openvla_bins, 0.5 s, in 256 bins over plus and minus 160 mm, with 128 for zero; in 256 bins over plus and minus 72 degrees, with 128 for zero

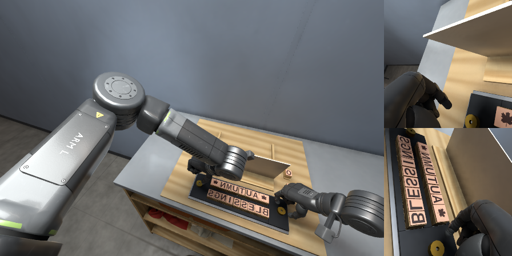R 317 274 536, 0 74 67, -50 -58 64, 20, tips 15 22 124, 15 71 125, 7 44 75, -10 40 66, -22 39 59. L 32 180 590, -17 79 59, 46 59 -66, 20, tips 15 -22 125, 16 -72 126, 7 -44 75, -10 -40 67, -21 -39 59. Base. Head 7 42. Camera 1489, 0 -74 -67

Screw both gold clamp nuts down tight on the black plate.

128 128 128 128 128 128 54 128 128 128 128 128 128 128 128 128 128 128 128 128 128 128 128 143 141 128 125 127 55 128 128 128 128 128 128 128 128 128 128 128 128 128 128 128 128 128 128 128 128
